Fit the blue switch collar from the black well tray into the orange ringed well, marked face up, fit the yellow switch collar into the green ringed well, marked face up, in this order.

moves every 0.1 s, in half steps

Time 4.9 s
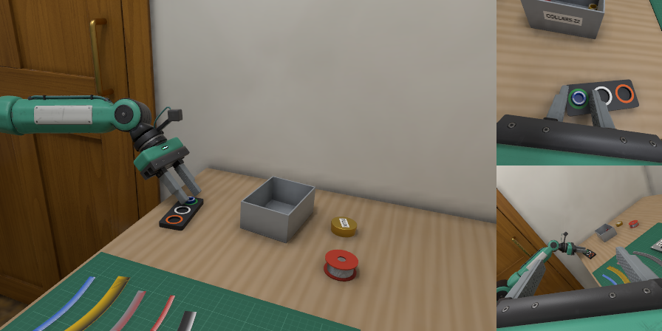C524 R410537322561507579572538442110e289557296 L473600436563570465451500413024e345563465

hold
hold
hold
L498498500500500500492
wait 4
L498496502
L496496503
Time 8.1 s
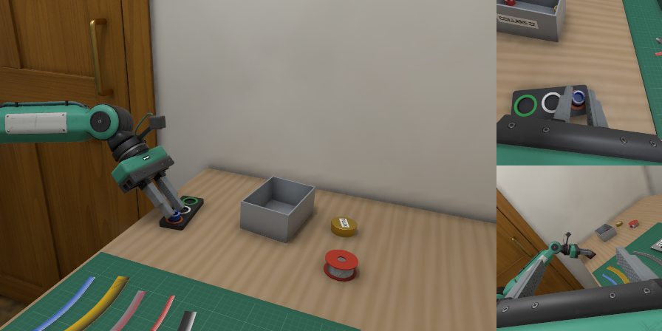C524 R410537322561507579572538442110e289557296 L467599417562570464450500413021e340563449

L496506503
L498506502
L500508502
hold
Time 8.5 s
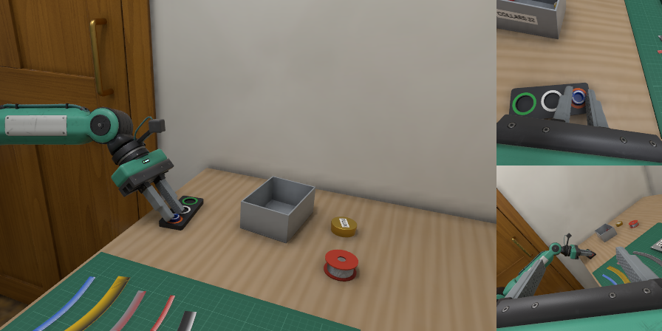C524 R410537322561507579572538442110e289557296 L467600417562570464450500413021e340564449

hold
L498502502500498500513
hold
hold
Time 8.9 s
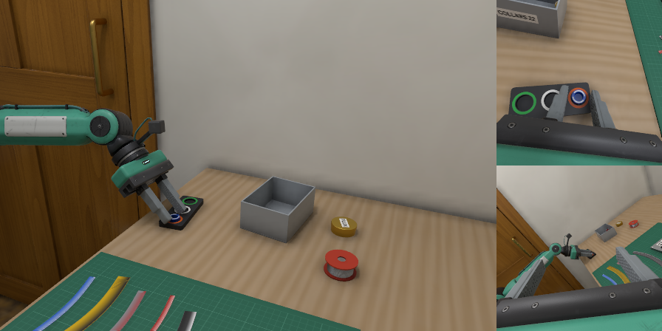C524 R410537322561507579572538442110e289557296 L467601417563569465451500413034e340564449

L498498500
L498496500
L504480499
L512458499502500502504
L532442495503500504500
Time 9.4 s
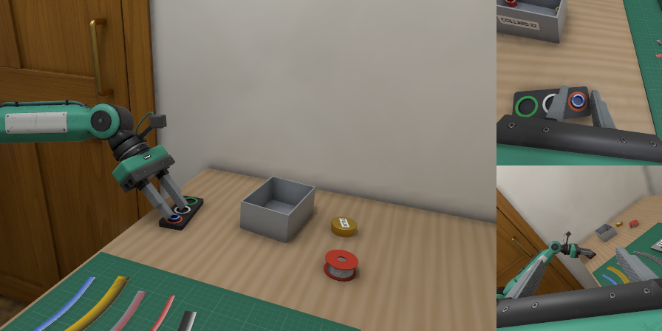C524 R410537322561507579572538442110e289557296 L469596417562570465451500413038e342563448

L550436494504500507500e567474490
L566440492506498509503e586464490
L576450492506498509504e593454486
L584466491504498509500e601444487
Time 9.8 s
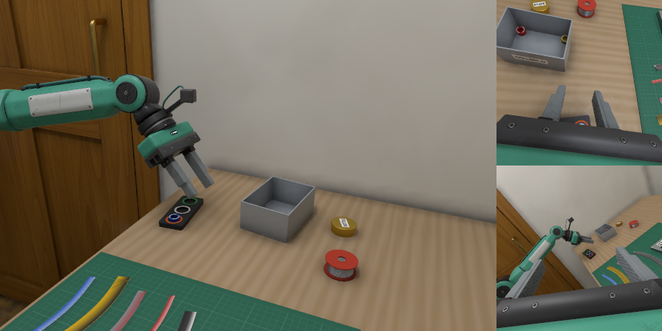C524 R410537322561507579572538442110e289557296 L483584415558575468452500412042e359556445

L590482489506498509500
L589492487506498507500
L584494491504498507500
L566494494503500505500
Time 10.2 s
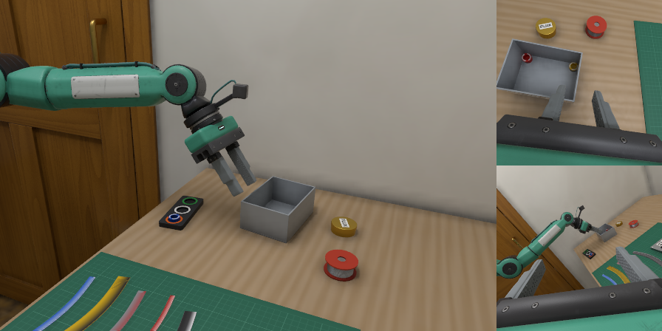C524 R410537322561507579572538442110e289557296 L503582412553580471453500412042e381539443

L546494496503500504503
L520498498
L502496502
L496498503
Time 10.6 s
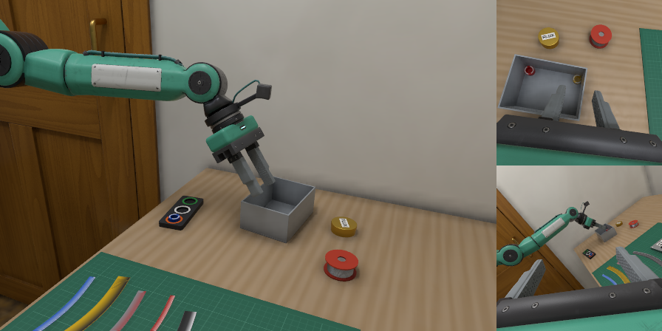C524 R410537322561507579572538442110e289557296 L509582411551581472453500412042e388531442

hold
hold
hold
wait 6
L496496503
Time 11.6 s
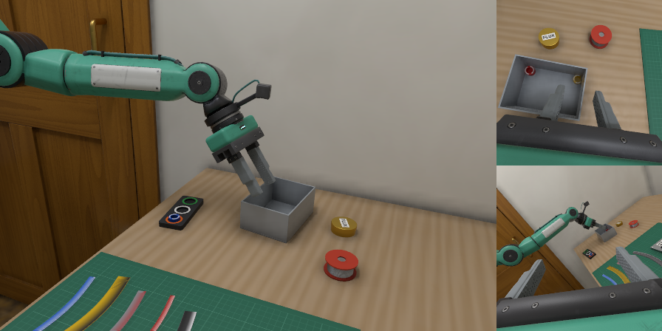C524 R410537322561507579572538442110e289557296 L509582411552581472453500412045e388531442

R498496502
Re507508496 Le505506503
Re507514494 Le505514503
Re509516492 Le504516499
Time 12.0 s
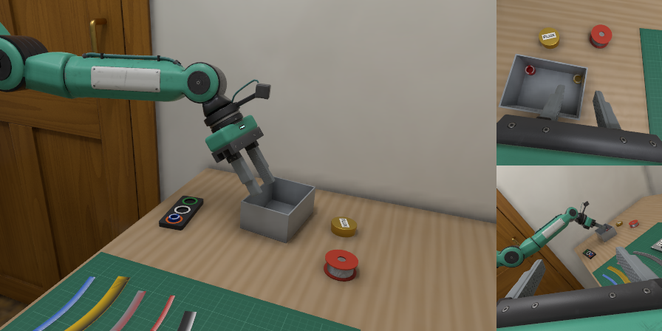C524 R410537322561507579572538442110e289559295 L509582411552581472453500412045e388534443

Re509518492 L498494500e504516497
R498496500e511522492 Le504522499
Re512524489 Le506524499
Re512526487 Le505526497
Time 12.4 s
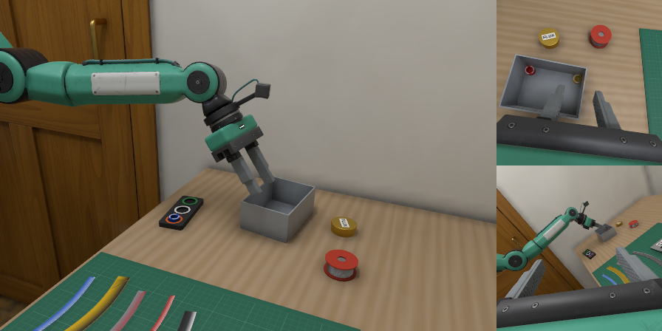C524 R410537322561507579572538442110e290563293 L509581411552581472453500412045e388540442

Re514528487 Le507528496
Re514530487 L498496500e508530498
Re516530487 Le508530498
Re516530487 Le507530496
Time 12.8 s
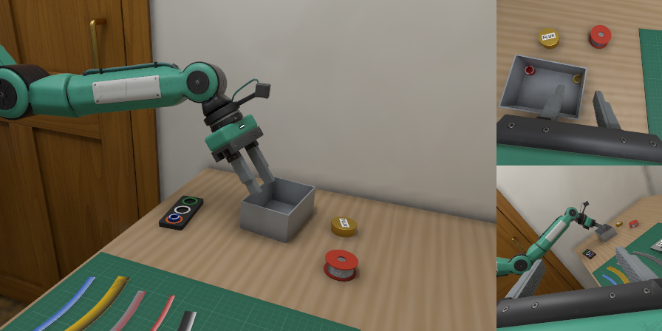C524 R410537322561507579572538442110e293570290 L509581411552581472453500412045e389548442

Re516530487 Le509528496
Re518530486 Le510528498
Re518530486 Le510528498
Re518530486 L498498500e509528496
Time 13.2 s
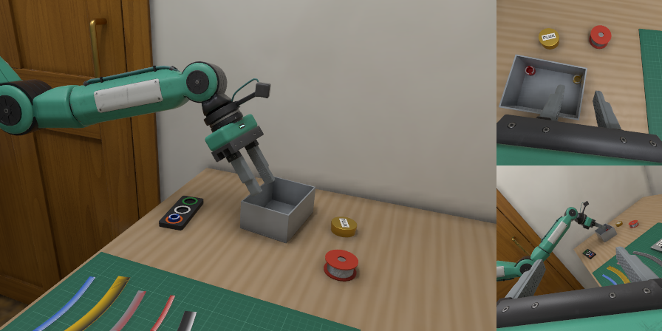C524 R410537322561507579572538442110e295576287 L509581411552581472453500412045e390555442

Re518530488 Le509528496
R496498503e518528488 Le510526498
Re518528488 Le512524498
Re518526488 Le512524498
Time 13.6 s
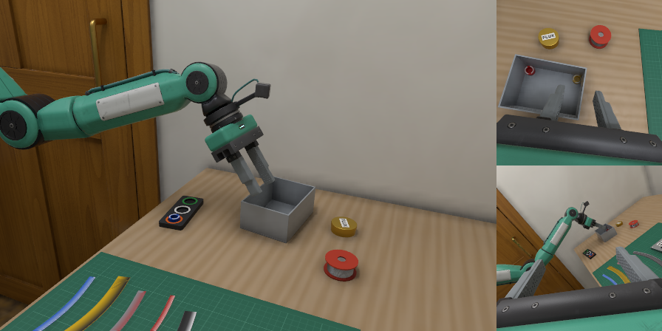C524 R410537322561507579572538442110e299583284 L509581411552581472453500412045e391562441

R498498500e516522488 L498500500e510520498
Re515516493 Le508514498
Re511514496 Le508510498
L498498502
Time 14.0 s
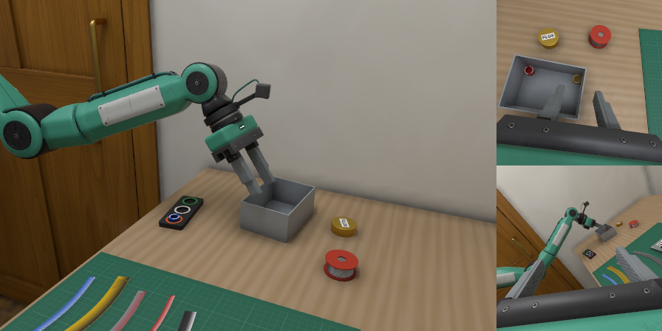C524 R410537322561507579572538442110e302587282 L509581411552581472453500412045e393566441

R498500502e508508498 Le504504499
Re506506499
hold
hold
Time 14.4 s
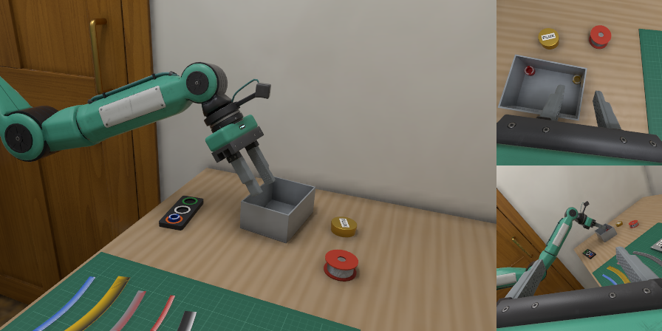C524 R410537322561507579572538442110e302588281 L509581411552581472453500412045e393567440

hold
L497520495497502495488
L498540490494502489477
L499544488494502489500
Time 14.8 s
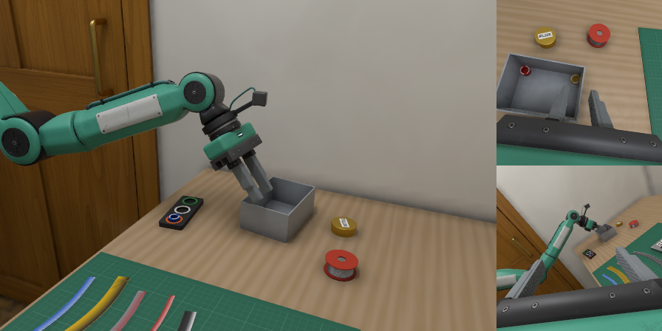C524 R410537322561507579572538442110e302588281 L509586410554578470452500412022e391570440

L500538490494502491493
L497534496496502493500
L498526500
L498512500498500498500
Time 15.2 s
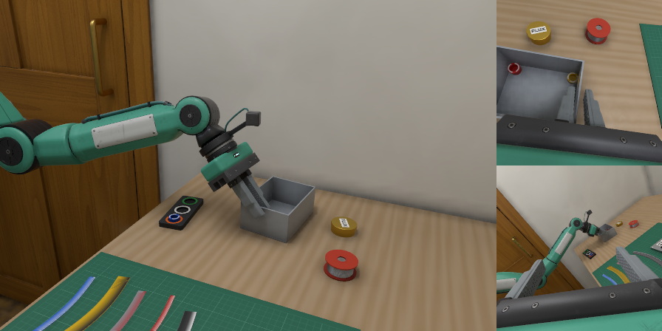C524 R410537322561507579572538442110e302588281 L509593408558575468451500413015e387574440

L498504502
hold
L498498502500500500485
hold
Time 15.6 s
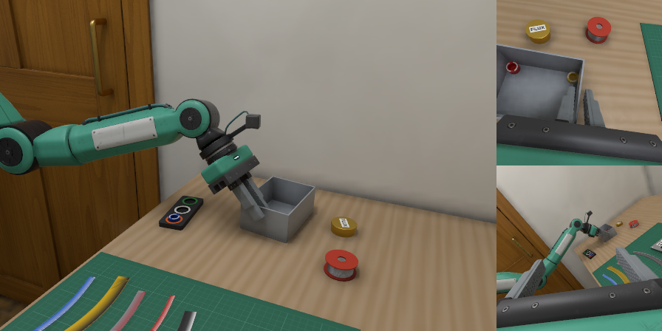C524 R410537322561507579572538442110e302588281 L509594408558574467451500413014e387575440

hold
hold
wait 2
L493498504
L485496505
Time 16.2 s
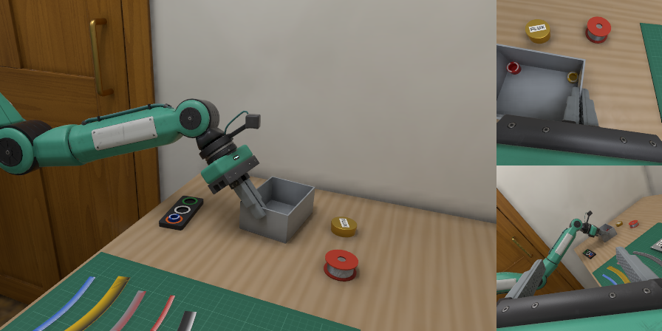C524 R410537322561507579572538442110e302588281 L509594408558574467451499413003e387575440

L477496507
L473496508
L471498508
L471498508
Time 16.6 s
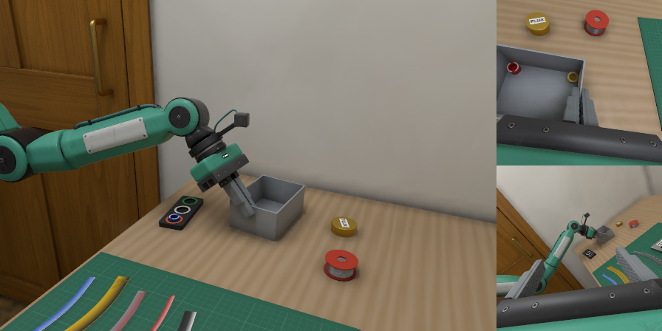C524 R410537322561507579572538442110e302588281 L503594410558574467451499413003e382580440

L477498507
L485496505e494510509
L493498504e500504508
hold
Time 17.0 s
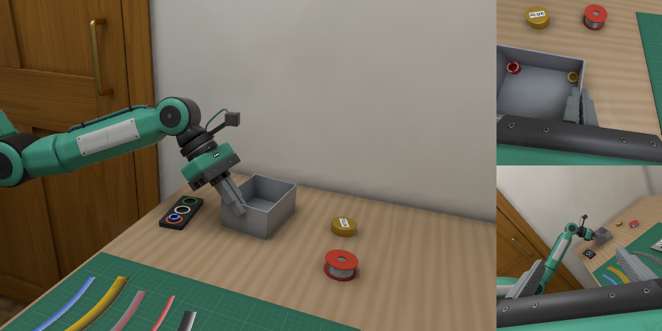C524 R410537322561507579572538442110e302588281 L500594411558574467451499413003e380583441

hold
hold
L498496502500500498512
hold
hold
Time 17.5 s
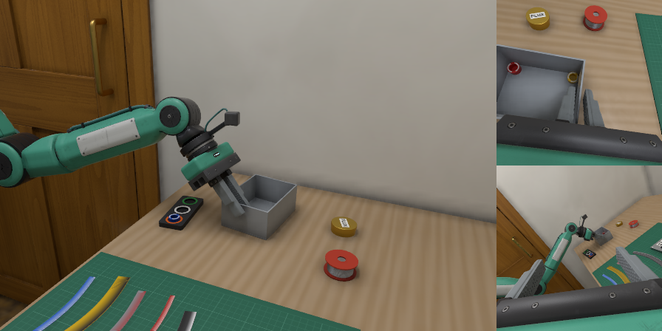C524 R410537322561507579572538442110e302588281 L500594411558574467451500413015e380583441

L498500500
L498486500
L498462502
L501448504504508499500
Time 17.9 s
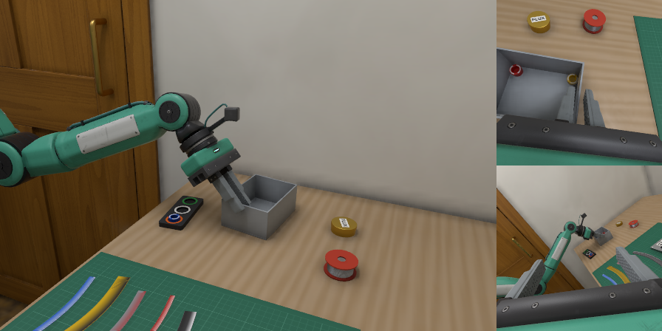C524 R410537322561507579572538442110e302588281 L500590411559574467451500413015e381582441

L504450507507520496500
L508464511509528496500
L508476511511532496500
L506486509511534496500
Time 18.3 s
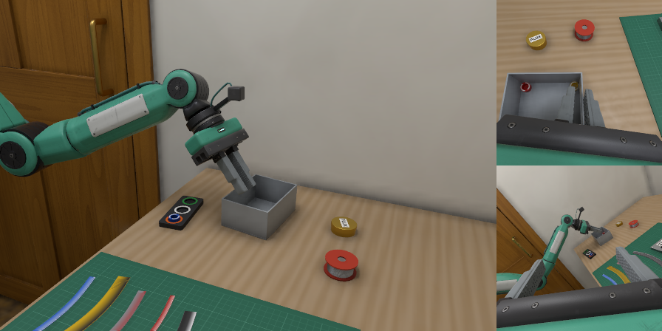C524 R410537322561507579572538442110e302588281 L502582412554575461435507424015e386577445

L501492506511534496500
L499494504511534494500
L499496504511534494500
L501498506511534496500
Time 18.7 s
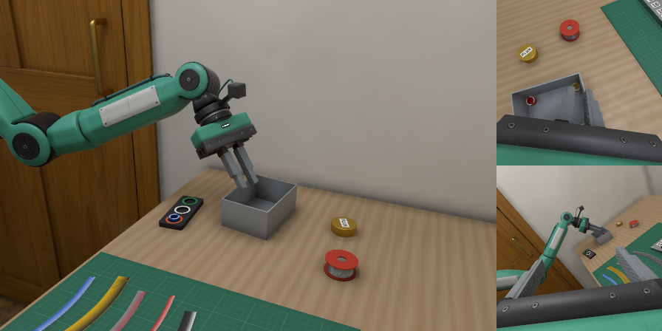C524 R410537322561507579572538442110e302588281 L502581413546577455418517445015e391573450

L501498504511534496500
L499498504511534494500
L499498506511534494500
L501498506511534496500
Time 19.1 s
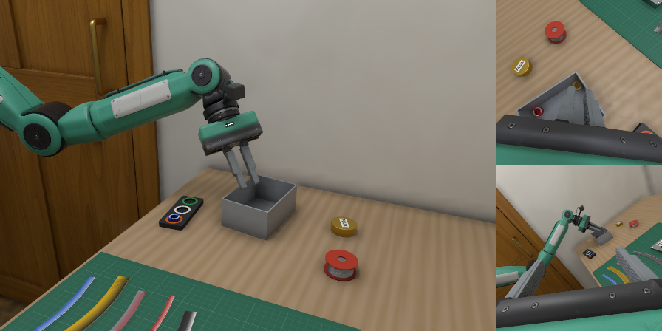C524 R410537322561507579572538442110e302588281 L503581414537579451408524470015e395568454

L501500506511532496500
L499498506511532494500
L500498508511534496500
L502498508511534496500
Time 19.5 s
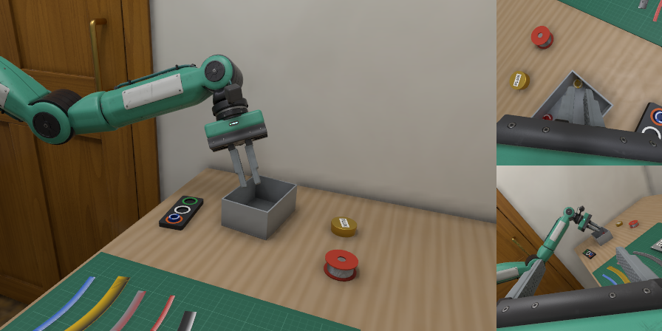C524 R410537322561507579572538442110e302588281 L503582415527582450404529497015e399562456

L500498508511534494500
L499500506511534494500
L500498508511532496500
L500500508511532496500
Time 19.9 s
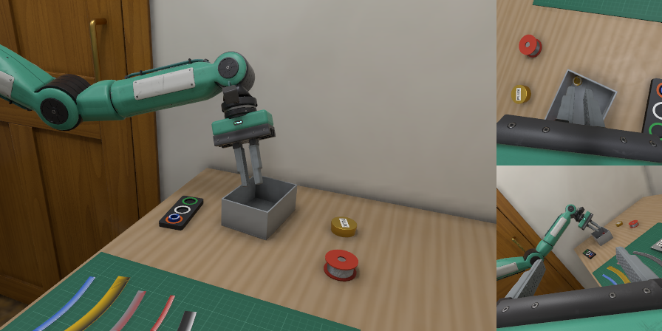C524 R410537322561507579572538442110e302588281 L504582416518586452409532524015e403554457

L500500508511532496500
L500498508509528496500
L499496506507520496500
L498498502504512497500
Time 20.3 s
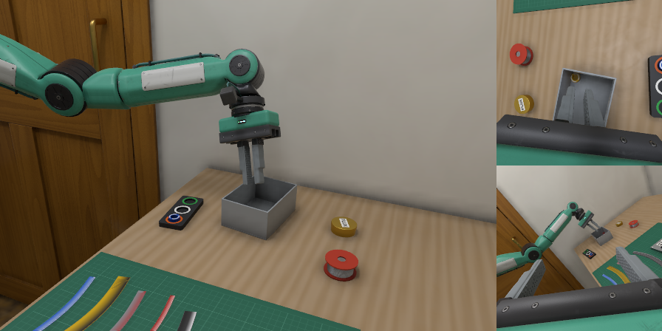C524 R410537322561507579572538442110e302588281 L504582418510589455417533545015e407547457

hold
hold
hold
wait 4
L499504494507498496500
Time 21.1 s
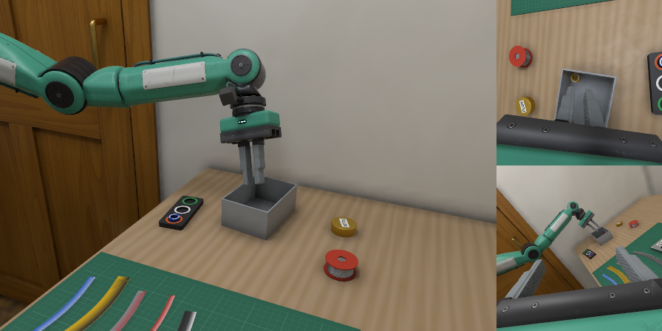C524 R410537322561507579572538442110e302588281 L504582417510589455418533547015e407546457

L501512487517494492500
L504518481522492489500
L506522480524492487500
L505528483522492487500
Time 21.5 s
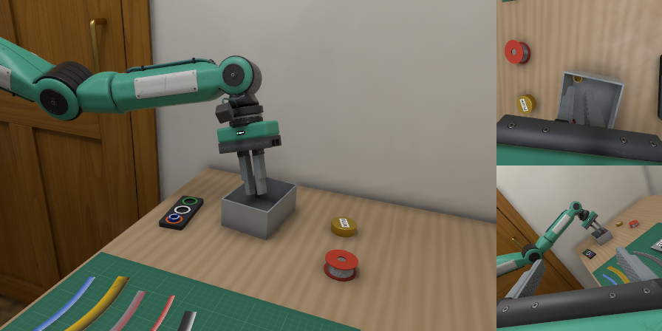C524 R410537322561507579572538442110e302588281 L506587414519594470418531547015e406549453

L503534487518492490500
L504546491515494493500
L505550493511496494500
L501542496507496494500
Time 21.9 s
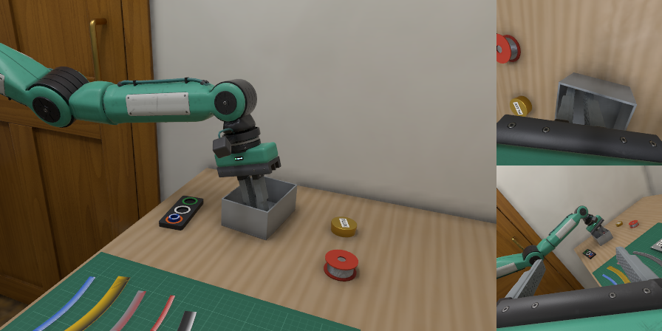C524 R410537322561507579572538442110e302588281 L507596411525595482417531547015e404551449

L500530498505498497500
L498520500
L498512500
hold
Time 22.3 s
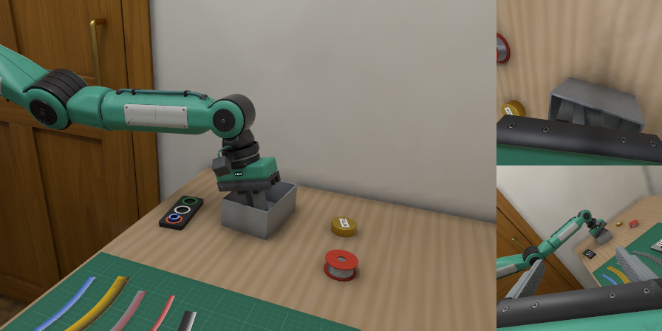C524 R410537322561507579572538442110e302588281 L508602410527595485417531547015e404551448

hold
L496504501500500500500
hold
L496502503
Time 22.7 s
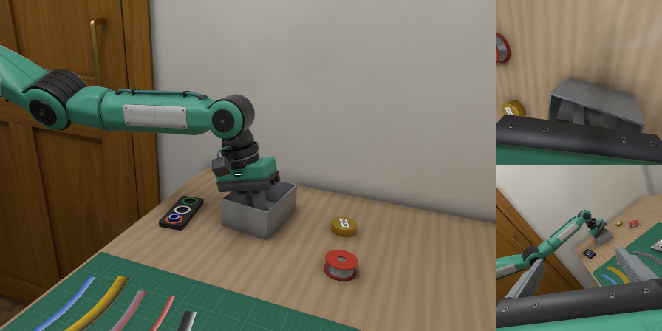C524 R410537322561507579572538442110e302588281 L508602410527595485417531547015e404552448

L496502509
L495502517
L494502528
L493502534e499508525
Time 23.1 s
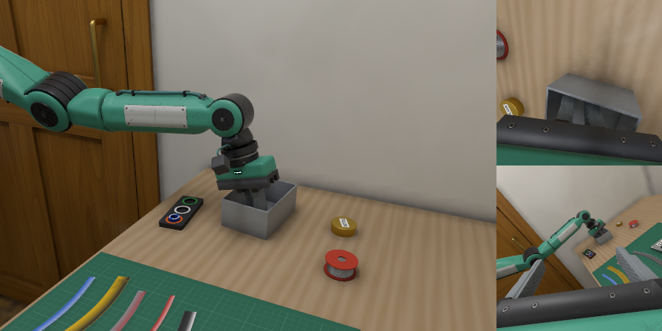C524 R410537322561507579572538442110e302588281 L507602413527595485418531547015e403554450

L493502536
L494498532
L496488519
L499476504498496502503
